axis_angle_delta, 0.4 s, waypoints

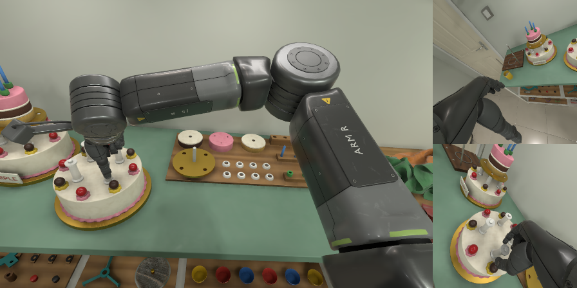R 561 -66 128, 0 0 -100, 100 -4 0, 20, tips 16 23 125, 15 72 125, 7 44 72, -10 41 65, -21 39 57. L 462 373 355, 0 0 -100, -100 0 0, 96, tips 15 12 123, 21 -106 124, 4 -106 125, -13 -107 122, -28 -104 102. Base. Head -35 30. Camera 141 -50 475, 63 -50 -59, -57 -82 8

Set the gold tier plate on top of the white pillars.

right position: 0.0 -0.2 2.7; rotation: -0.03 0.04 -1.00 1.0; gripper: 2.2; thumb: 0.0 -0.3 0.0; index: 0.0 0.3 0.0; middle: 0.0 0.0 0.2; ring: 0.0 0.0 0.2; little: 0.1 0.0 0.2
left position: 0.0 0.0 0.0
base: 0.0 0.0 0.0
